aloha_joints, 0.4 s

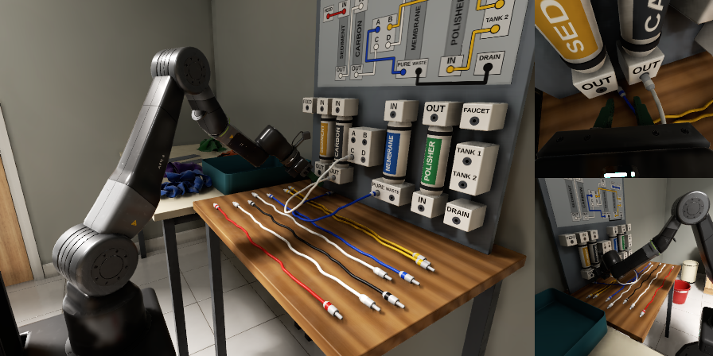R joints -24 41 82 -61 32 87, 734 149 862, 70 -20 -68, -27 -96 0, 34. Torso joints 273. Base. Camera 95 -628 1171, 47 83 -29, 87 -50 -1
[-0.416, 0.723, 1.436, -1.071, 0.562, 1.510, 0.31, 0.273, 0.000, 0.000, 0.000]

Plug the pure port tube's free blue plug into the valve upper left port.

[-0.396, 0.809, 1.369, -1.079, 0.546, 1.519, 0.31, 0.273, 0.000, 0.000, 0.000]
